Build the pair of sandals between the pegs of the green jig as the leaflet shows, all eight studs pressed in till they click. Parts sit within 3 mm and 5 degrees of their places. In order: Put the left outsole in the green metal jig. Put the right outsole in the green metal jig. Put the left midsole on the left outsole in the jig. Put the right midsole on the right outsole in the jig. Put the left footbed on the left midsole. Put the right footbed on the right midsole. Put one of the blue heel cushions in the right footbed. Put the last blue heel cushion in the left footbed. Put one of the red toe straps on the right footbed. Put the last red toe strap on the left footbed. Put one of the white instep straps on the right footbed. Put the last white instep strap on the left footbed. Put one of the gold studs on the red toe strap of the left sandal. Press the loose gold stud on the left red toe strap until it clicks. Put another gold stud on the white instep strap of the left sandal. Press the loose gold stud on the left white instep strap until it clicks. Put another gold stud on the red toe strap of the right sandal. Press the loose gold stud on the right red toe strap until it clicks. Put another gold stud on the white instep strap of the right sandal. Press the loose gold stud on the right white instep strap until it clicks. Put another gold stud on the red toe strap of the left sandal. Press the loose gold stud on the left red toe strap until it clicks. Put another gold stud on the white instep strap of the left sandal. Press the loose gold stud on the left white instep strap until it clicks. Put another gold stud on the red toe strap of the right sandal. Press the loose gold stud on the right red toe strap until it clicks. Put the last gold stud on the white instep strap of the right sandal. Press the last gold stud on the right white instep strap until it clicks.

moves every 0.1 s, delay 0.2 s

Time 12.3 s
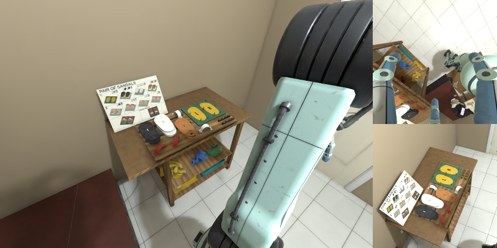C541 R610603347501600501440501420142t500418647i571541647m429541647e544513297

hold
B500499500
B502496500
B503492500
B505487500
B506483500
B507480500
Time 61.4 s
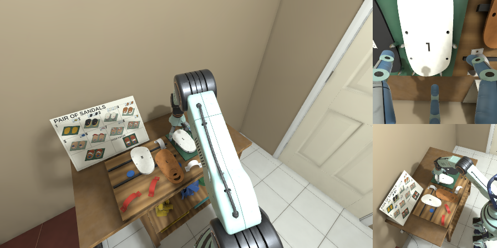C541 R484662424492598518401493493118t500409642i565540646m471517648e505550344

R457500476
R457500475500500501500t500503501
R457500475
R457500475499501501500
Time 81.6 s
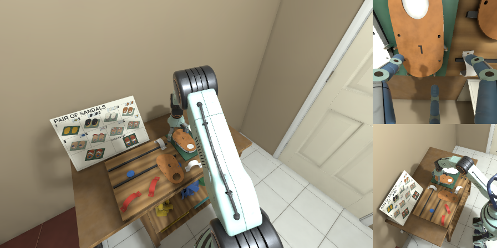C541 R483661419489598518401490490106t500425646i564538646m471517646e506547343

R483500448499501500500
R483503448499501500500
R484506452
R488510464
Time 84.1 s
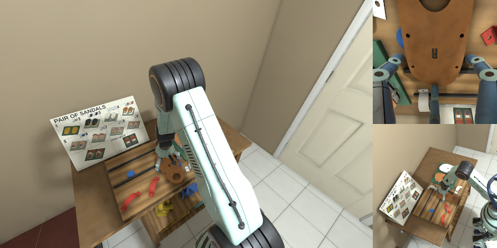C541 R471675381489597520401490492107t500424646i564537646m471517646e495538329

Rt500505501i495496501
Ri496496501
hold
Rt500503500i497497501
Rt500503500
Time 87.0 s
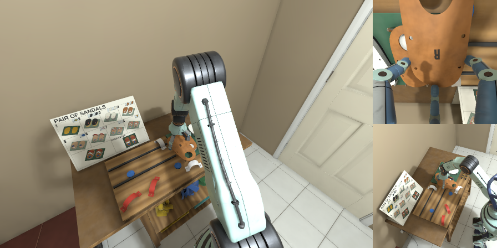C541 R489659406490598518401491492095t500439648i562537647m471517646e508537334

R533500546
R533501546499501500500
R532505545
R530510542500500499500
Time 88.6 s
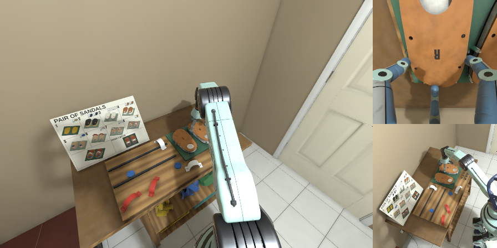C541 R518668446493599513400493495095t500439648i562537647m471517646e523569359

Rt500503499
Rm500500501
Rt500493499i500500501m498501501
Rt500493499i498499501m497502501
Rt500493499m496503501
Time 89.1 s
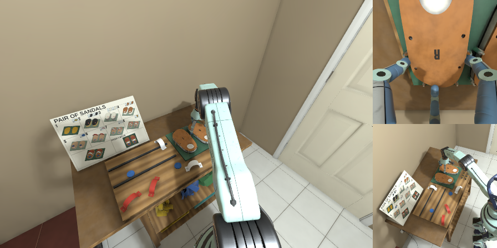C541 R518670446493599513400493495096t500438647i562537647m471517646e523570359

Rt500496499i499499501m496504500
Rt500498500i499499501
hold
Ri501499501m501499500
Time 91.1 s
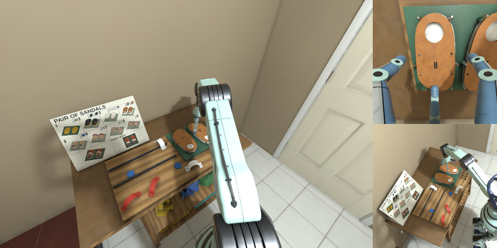C541 R524661436503600497400503495107t500429646i567539647m469518646e523566357

R510504482490500494500
R506511489493500496500
R502515496
R501514499
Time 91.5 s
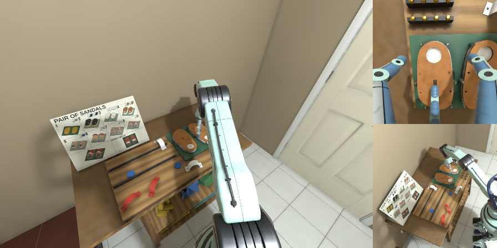C541 R529662428512597482401512494106t500431647i568539647m469518646e523568358

R500510500
R500504499
R500500498
R500496498m499501501
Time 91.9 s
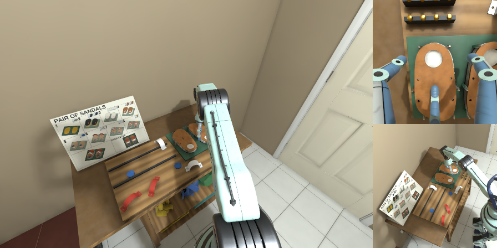C541 R529667427513597480401513494106t500431647i568539647m470517646e523571359

R500492499
R500494499
R500498500
hold
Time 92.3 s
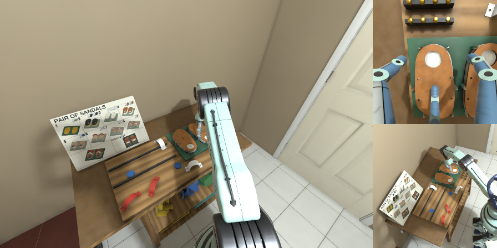C541 R529665426513597480401513494106t500431646i568539647m469518647e523570359

hold
R500496499503500502500
R500491499506500504500
R501485499509500506500
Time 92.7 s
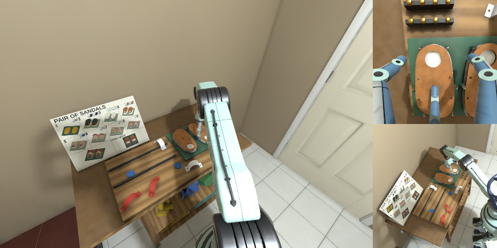C541 R529664426513597481401512494106t500431646i568539647m468518647e523569359

R501482499511500508500
R500484498510500507500
R500489499508500505500
R500494500
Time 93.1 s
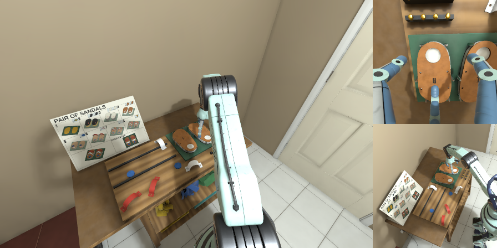C541 R529658426504600495400503496106t500431646i568539647m468518647e525557353

hold
R500500500500500500500
hold
hold
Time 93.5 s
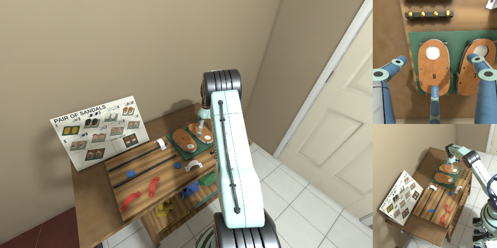C541 R529656426501600500400501495106t500431646i568539647m468518647e526552350

Rt500498501i501501500m495503502
Rt500494501i502501500m482510504
Rt500491500i503502500m469518501
Rt500492500m467519498
Rt500493499m477513496
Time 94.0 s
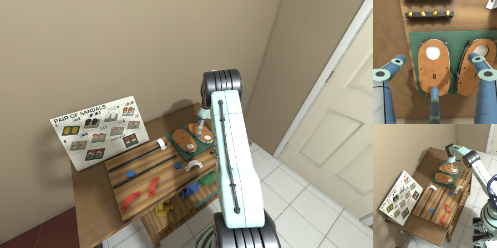C541 R529656426501600500400501495119t500426647i569540646m457525650e526552350

hold
hold
hold
R492501489500499500500t500506500i495497500m505498499
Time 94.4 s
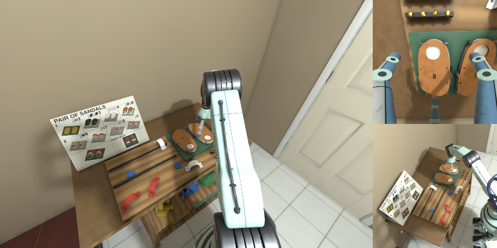C541 R529656426501600500400501495142t500418646i571541646m430541647e526552350

R482503477500498500500t500514500i489494500m510494499
R474504467500497500500i490494500m510495500
R470505460500496500500t500509500i490495500m510494500
R468505457500496500500t500506500i490494500m510494500
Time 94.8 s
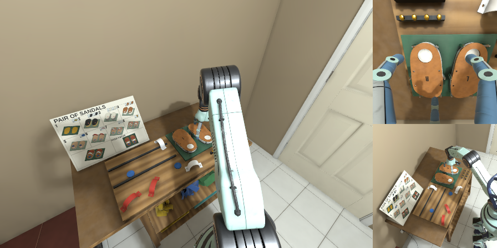C541 R522657418501600500400501493125t500430646i561535647m439536647e522546345

R468504458500496500500t500505500i490494500m510494500
R468505458499496500500t500505500i490494500m510494500
R468506457499496500500t500506500i490494500m510494500
R468506458499496501500t500508500i490494500m510494500
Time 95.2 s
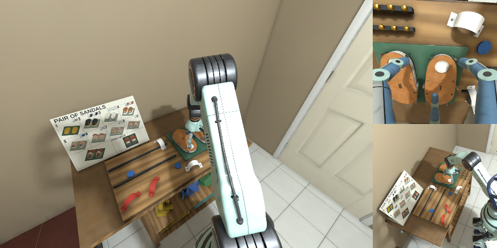C541 R510659401501600501401501487105t500436647i551530647m449530647e516538338

R468507459500496501500t500509500i490494498m510494498
R469513460500496500500t500509500i490494493m510494493
R473519465499497500500t500509500i490494490m510494490
R481521475t500508500i491495488m509495488
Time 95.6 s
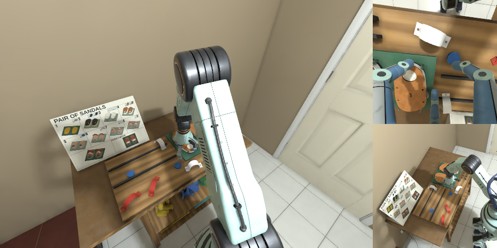C541 R494663381501600501402501481076t500447647i537521644m463521644e507532328

R490520486t500512493i496498494m504498494
R496512494t500512490i497498496m503498496
Rt500511488
R500500500t500509495i496498497m504498497
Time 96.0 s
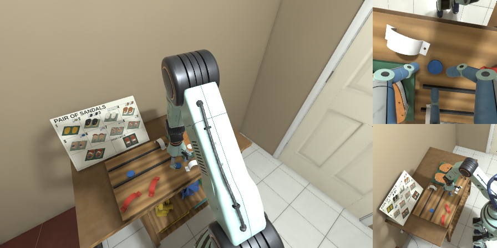C541 R488671373501600500402501479055t500459643i529517634m471517634e503534328

Rt500509501i488493494m512493494
R500501501t500498503i500501500m500501500
R501507501t500498497m496502502
R501513500t500498495i506504503
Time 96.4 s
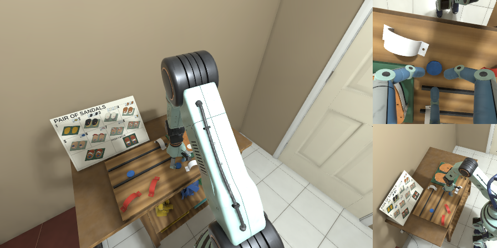C541 R488671373500600500402500479036t500471637i521512630m479512630e502535329

R501515500
R500514500
R500513500i501500500
R500511500
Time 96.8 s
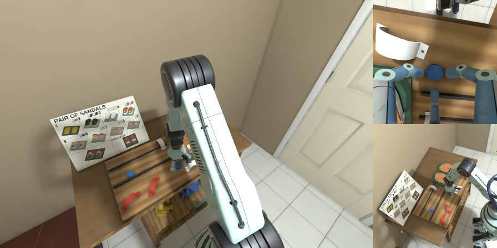C541 R489677373500600500402500479047t500469633i527516633m473516633e501539332

R500507500
hold
hold
hold
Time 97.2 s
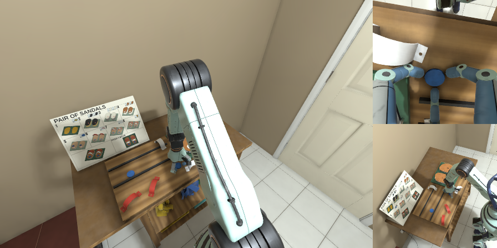C541 R489681373500600500402500479047t500469633i527516633m473516633e500541334

Rt500511500i490494500m510494500
hold
Rt500508500i490494500m510494500
Rt500500499i499499498m501500498
Rt500502497i496498496m503498496
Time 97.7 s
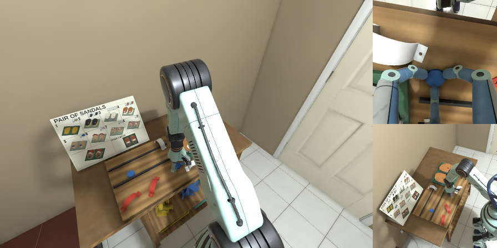C541 R489680373500600500402500479034t500476634i522513634m478512634e500541334

hold
Ri497499498m503499498
hold
hold
R500496500
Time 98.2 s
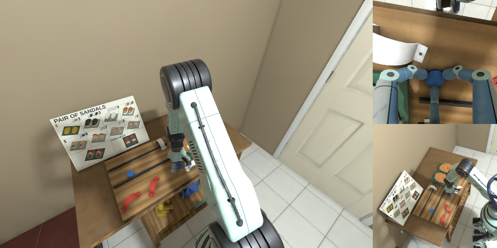C541 R489680373500600500402500479034t500475632i522513632m478512632e500541334

R500492500
R500488500
R500486500
R501477501500499500500
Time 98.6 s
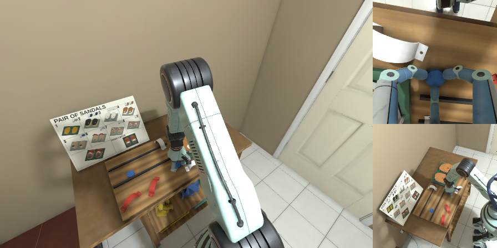C541 R489677373500600500402500479034t500476632i522513632m478512632e501539332

R503470503
R510474510500497500500
R515484516500495500500
R511493512
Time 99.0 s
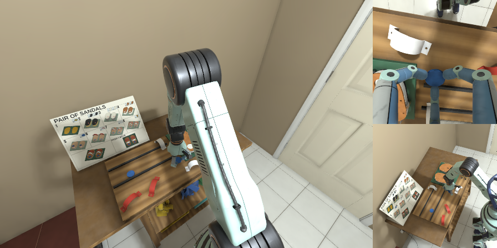C541 R490667375500600501402500478034t500476632i522513632m478512632e503533328

hold
R500500500
hold
R502500502
